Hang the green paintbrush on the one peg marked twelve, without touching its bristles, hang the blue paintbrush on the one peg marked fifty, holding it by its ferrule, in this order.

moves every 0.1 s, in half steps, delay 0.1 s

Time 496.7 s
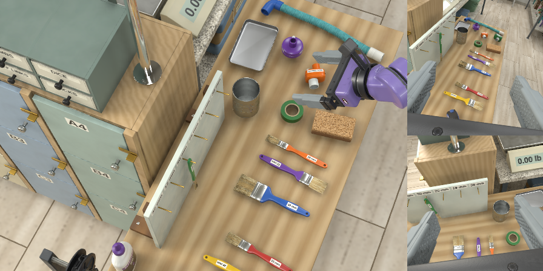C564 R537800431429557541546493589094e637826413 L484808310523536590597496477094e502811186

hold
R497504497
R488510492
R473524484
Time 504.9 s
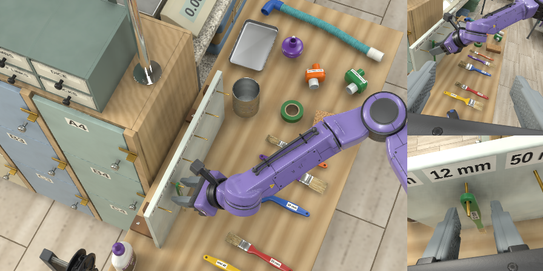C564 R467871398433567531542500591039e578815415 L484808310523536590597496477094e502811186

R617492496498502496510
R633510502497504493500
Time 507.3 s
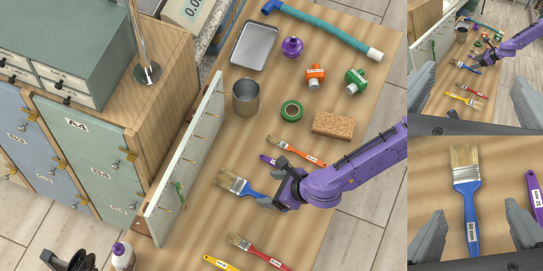C564 R518904411444577530548500588073e621826419 L484808310523536590597496477094e502811186

R431522523503502505500e426502508
R441528521e434504504
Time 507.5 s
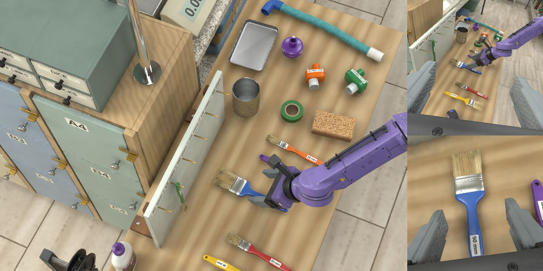C564 R513905412443576531548500588073e616825420 L484808310523536590597496477094e502811186

R452532520
R464534517
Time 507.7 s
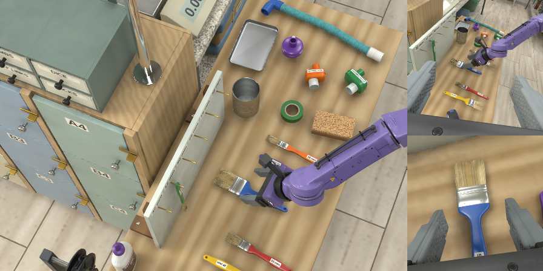C564 R508907414443575532549500587073e610826421 L484808310523536590597496477094e502811186

R471532513
R480528509
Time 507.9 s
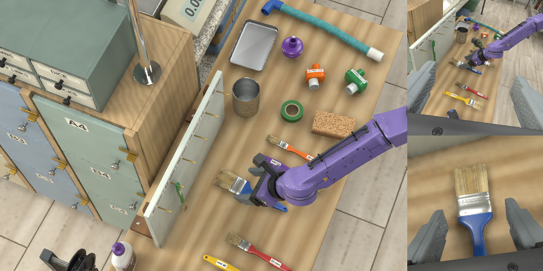C564 R505909416442575532549500587073e606826421 L484808310523536590597496477094e502811186

R484522508
hold
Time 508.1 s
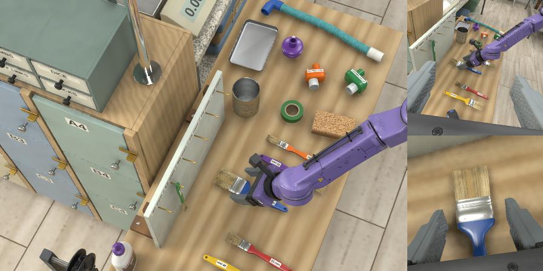C564 R503912417442575532549500587073e603827421 L484808310523536590597496477094e502811186

hold
hold
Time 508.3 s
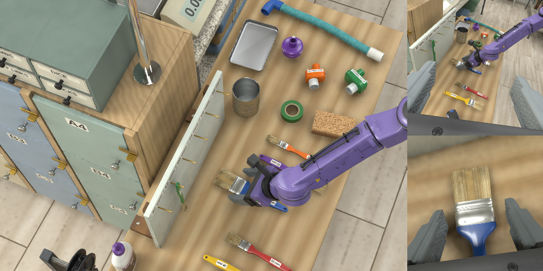C564 R502913417442575532549500587073e601827421 L484808310523536590597496477094e502811186

hold
R500500500500500500460
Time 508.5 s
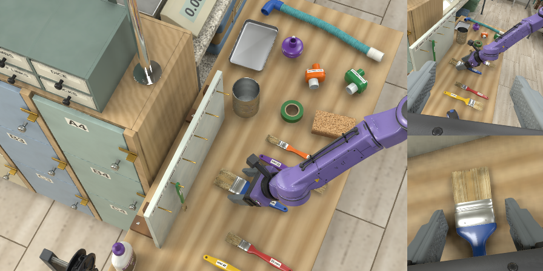C564 R502914417442575532549500587073e601827421 L484808310523536590597496477094e502811186

R500500500500500500460
R500500500500500500460
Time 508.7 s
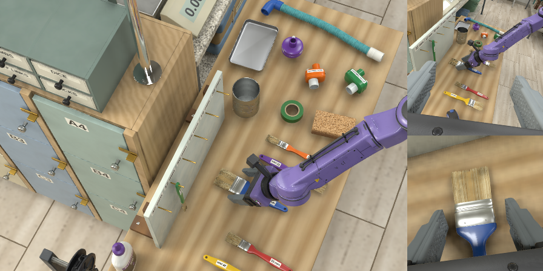C564 R502914417442575532549500587058e601827421 L484808310523536590597496477094e502811186

R500500500500500500460
R500500500500500500490
R500500500500500500490
R500500500500500500490
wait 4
R500490500
R500478500502498499500
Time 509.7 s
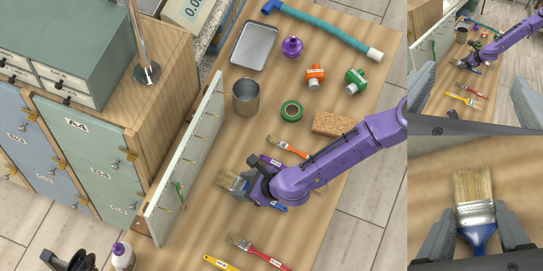C564 R502914417442575532549500587049e601827421 L484808310523536590597496477094e502811186

R500462500509488496500
R500448500520474491500
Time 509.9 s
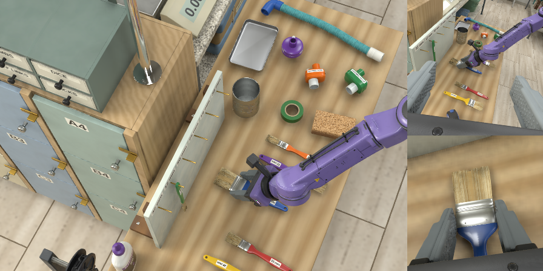C564 R502913417442575532549500587049e602827421 L484808310523536590597496477094e502811186

R500444500535454481500
R498444501549436473500
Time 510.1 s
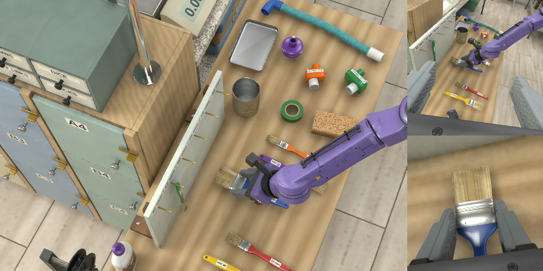C564 R502909417442575532544496590049e603825421 L484808310523536590597496477094e502811186

R497450499558424469500
R496454500564418466500
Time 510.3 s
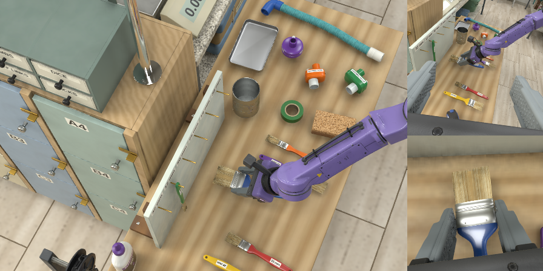C564 R502905417442575532529483594049e604823421 L484808310523536590597496477094e502811186

R497460497565414465500
R495464498565414465500
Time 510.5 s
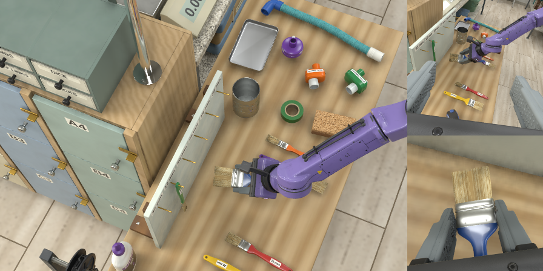C564 R501901417442575531506466594049e605820421 L484808310523536590597496477094e502811186

R495468498565414465500
R495472498565414465500
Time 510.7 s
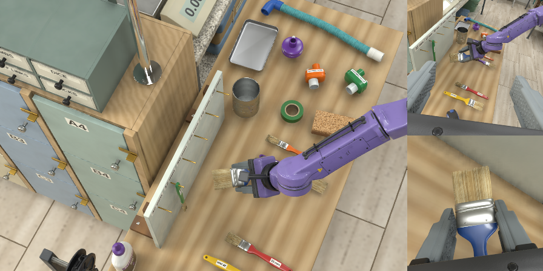C564 R501898417441575531481450585049e605817420 L484808310523536590597496477094e502811186

R494474496568412466500e486464493
R494476496568412466500e488458492
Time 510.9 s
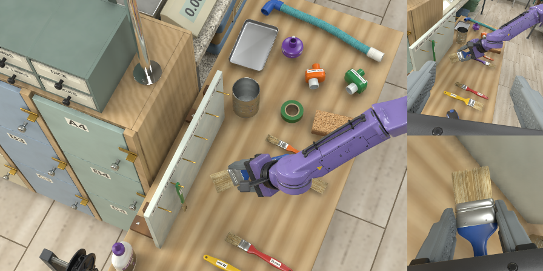C564 R500896417441575531458440568049e604814420 L484808310523536590597496477094e502811186

R491478495568414466500e481458491
R491480495566414467500e474452488
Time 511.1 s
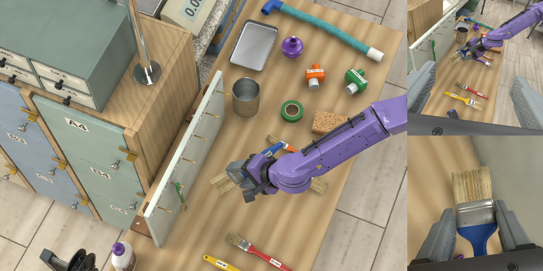C564 R500894417441575530439434544049e603811420 L484808310523536590597496477094e502811186

R490482493566414467500
R490486493566414467500
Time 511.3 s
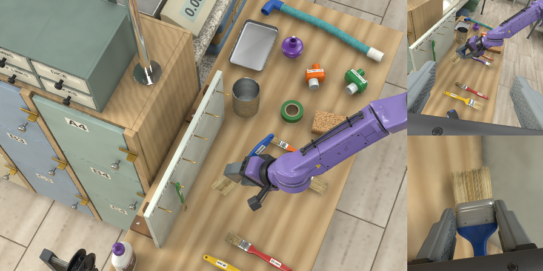C564 R499892416441575530426435516049e601808419 L484808310523536590597496477094e502811186

R490488492566414467500
R487490491568414466500
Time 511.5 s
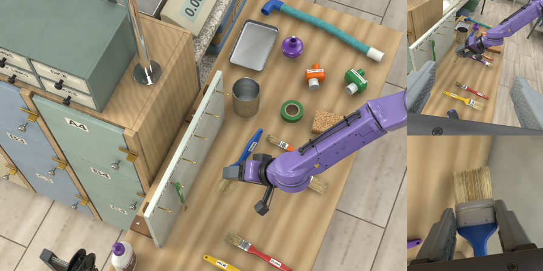C564 R498891416440575529420442486049e599803418 L484808310523536590597496477094e502811186

R484492490569414468500
R483496486567414469500
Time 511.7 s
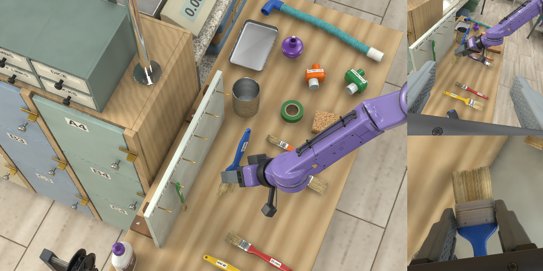C564 R497890415440575529422454458049e595798415 L484808310523536590597496477094e502811186

R476502480565418470500
R468510473560424472500
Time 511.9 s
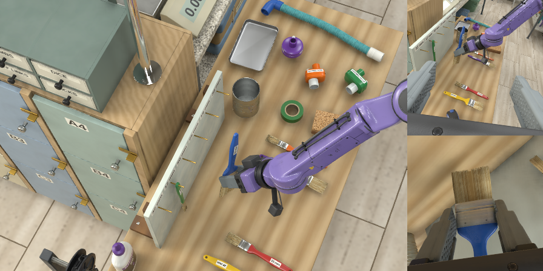C564 R496890414440575529431471434049e590793412 L484808310523536590597496477094e502811186

R454524468544446480500
R446536463e420514469
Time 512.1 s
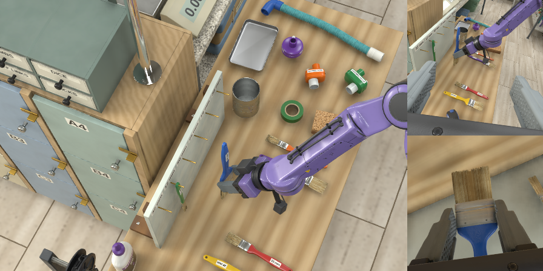C564 R494890413440575529446488417049e584788408 L484808310523536590597496477094e502811186

R447536472
R457526483502496499500
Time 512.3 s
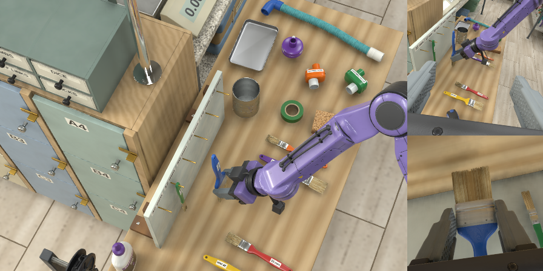C564 R490893410440575529456499410049e577788405 L484808310523536590597496477094e502811186

R474514492
hold
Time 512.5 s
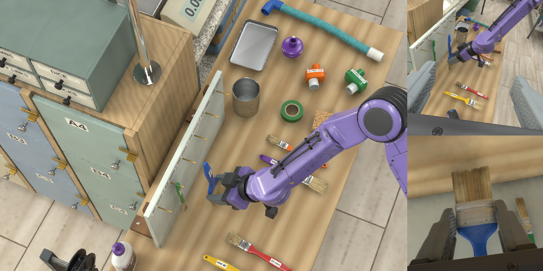C564 R486895408440575529457500410049e572790404 L484808310523536590597496477094e502811186

hold
hold
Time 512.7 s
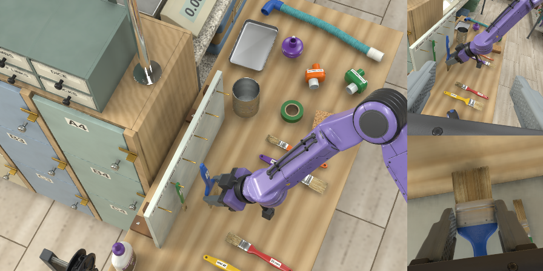C564 R484896408440575528457500409049e571791403 L484808310523536590597496477094e502811186

hold
R498494501
R496488502
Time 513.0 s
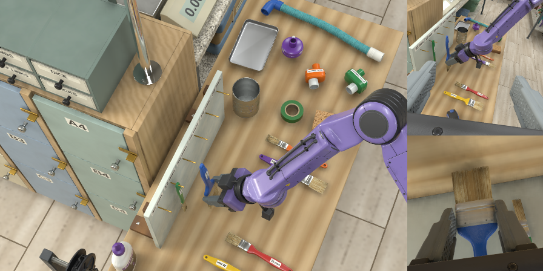C564 R484896408440575528457500409049e571791403 L484808310523536590597496477094e502811186

R495484503
R492486502
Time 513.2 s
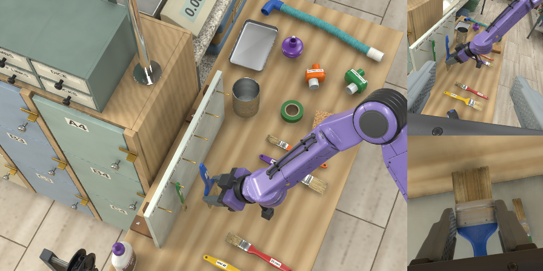C564 R484896408440575528457500410049e571791403 L484808310523536590597496477094e502811186

R490492502
R488496503
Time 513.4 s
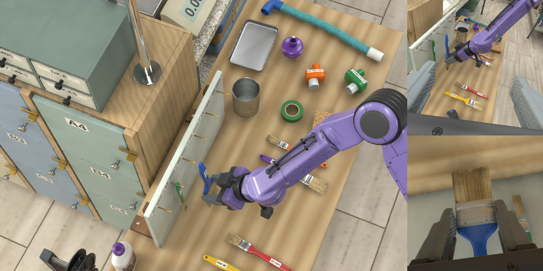C564 R484895408440575528457500410049e571790403 L484808310523536590597496477094e502811186

R487500506
R484502508
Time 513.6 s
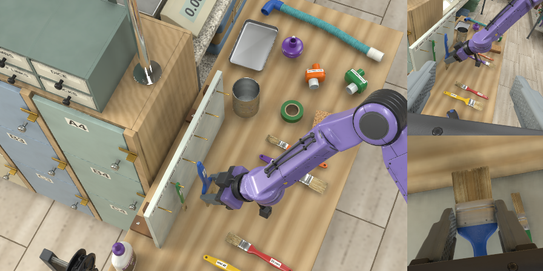C564 R483894408440575528457500409049e570790402 L484808310523536590597496477094e502811186

R480502509501500502500
R478502510502498504500
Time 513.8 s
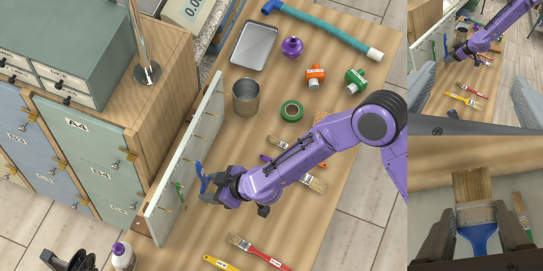C564 R481894409440575528457500410049e569790402 L484808310523536590597496477094e502811186

R473502513503498507500
R469504514505498511500
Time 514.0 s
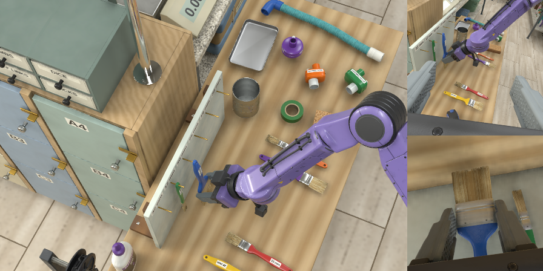C564 R480894410440575528458500409049e568791401 L484808310523536590597496477094e502811186

R471504513506500513500
R476504511505500511500
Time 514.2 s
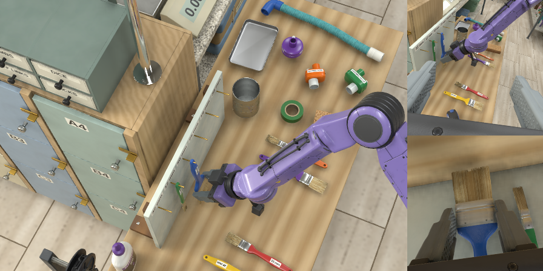C564 R477895411438573529458500409049e568793402 L484808310523536590597496477094e502811186

R485502507
R493502503502500504516
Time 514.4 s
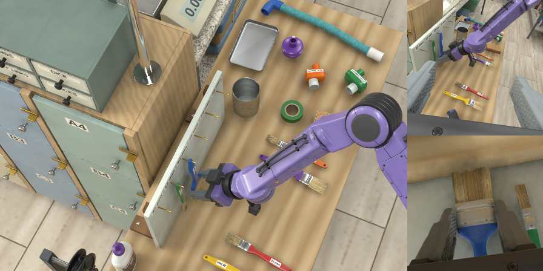C564 R475895412436570530458500409049e568795403 L484808310523536590597496477094e502811186

hold
hold
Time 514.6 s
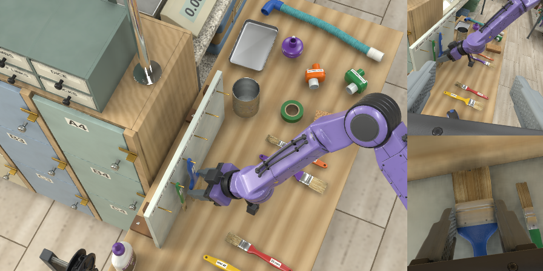C564 R474895412435569530458500409050e567796404 L484808310523536590597496477094e502811186

hold
hold
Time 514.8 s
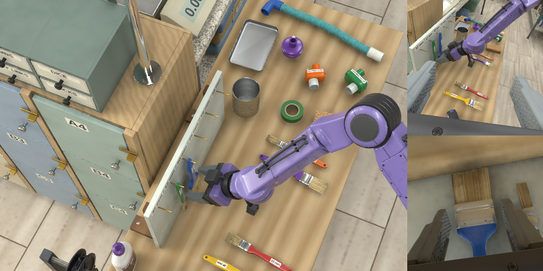C564 R474895412435569530458500409065e567796404 L484808310523536590597496477094e502811186

hold
hold
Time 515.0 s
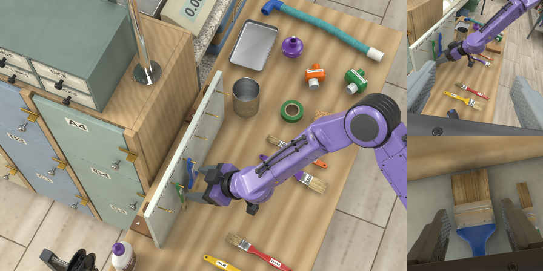C564 R474895412435569530458500409065e567796404 L484808310523536590597496477094e502811186

hold
R502498499
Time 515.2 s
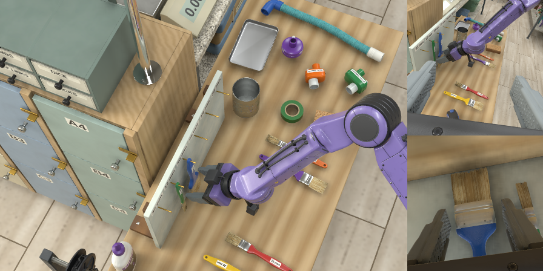C564 R474895412435569530458500409065e567796404 L484808310523536590597496477094e502811186

R509496496
R518492492
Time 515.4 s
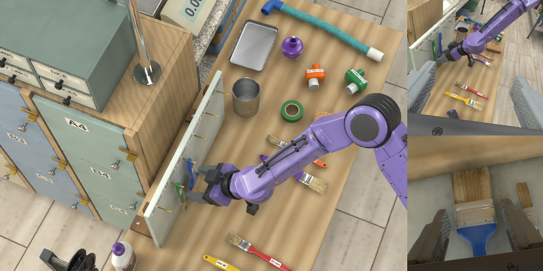C564 R474895412435569530458500409065e567796404 L484808310523536590597496477094e502811186

R536482483
R552470478500500500505
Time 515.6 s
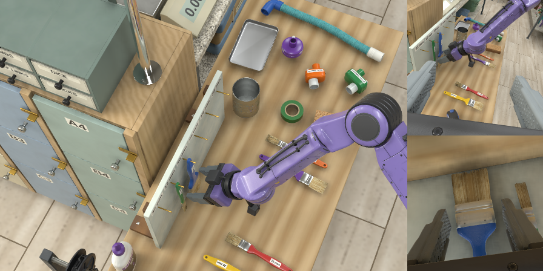C564 R475895412435569530458500409065e568796404 L484808310523536590597496477094e502811186

R564454472e558458511
R572442469500500500518
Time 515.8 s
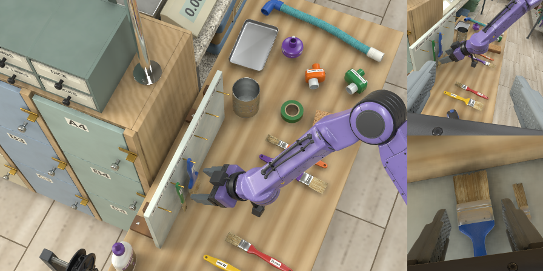C564 R479893410434569530458500409065e571794405 L484808310523536590597496477094e502811186

R574428466
R576420465500500500509
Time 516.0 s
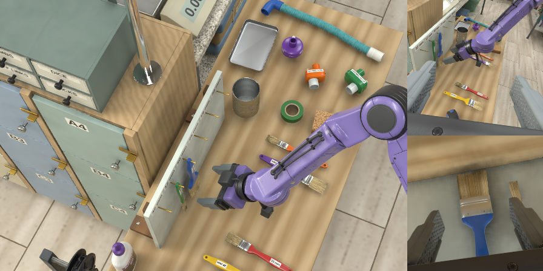C564 R484889408434569530458500409083e576790405 L484808310523536590597496476094e502811186

R569416468
R562420471
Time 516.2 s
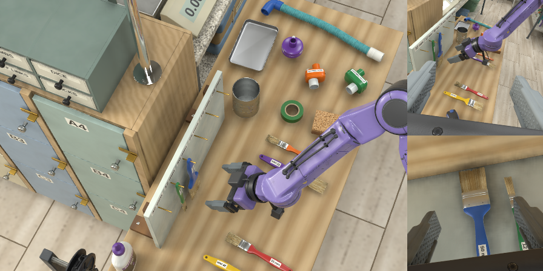C564 R490883405434569530458500409092e582785405 L484808310523536590597496476094e502811186

R547436478
R533454485e544464482
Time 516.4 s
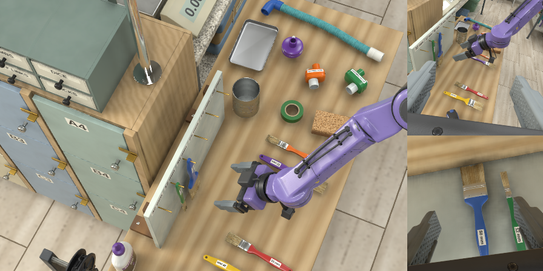C564 R495876402434569530458500409092e588779403 L484808310523536590597496476094e502811186

R518474492
hold
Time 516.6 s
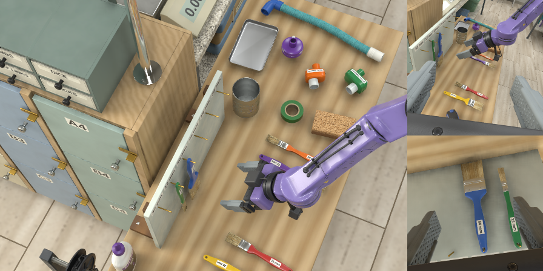C564 R498872401434569530458500409092e592776401 L484808310523536590597496476094e502811186

hold
hold
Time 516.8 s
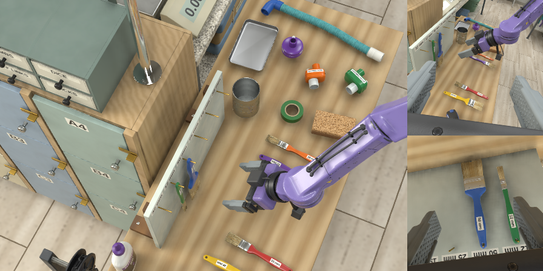C564 R499871400434569530458500409092e594775401 L484808310523536590597496476094e502811186

hold
hold
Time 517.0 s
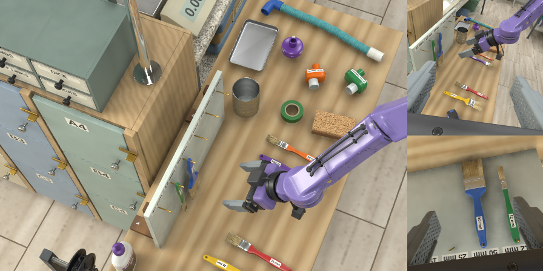C564 R499870400434569530458500409092e594775401 L484808310523536590597496477094e502811186

hold
hold
